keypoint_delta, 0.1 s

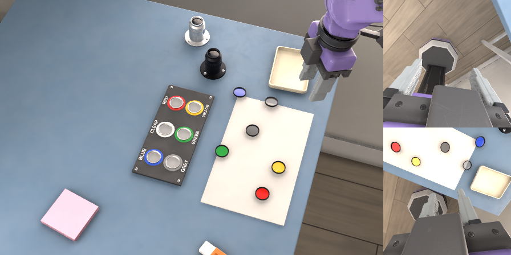R 214 943 710, -16 99 -4, -27 0 96, 40. L 355 905 373, 0 100 0, -37 0 93, 94. Camera 1077, -1 84 55, 100 1 0

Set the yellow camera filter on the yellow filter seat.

R497540458449489496462489499 L504500494501500500501499500
